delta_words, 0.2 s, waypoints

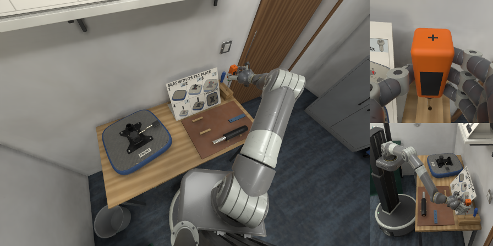R 359 685 875, -42 42 80, 89 0 47, 36, tips 0 -31 175, 30 28 178, 0 28 178, -30 28 178. Base. Head 5 57. Camera 931, 0 84 54, 100 0 0

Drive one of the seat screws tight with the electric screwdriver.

R left 18 up 22 near 14 ccw 3 close 15t500528489i500484495m500484495r500483495 B500500500
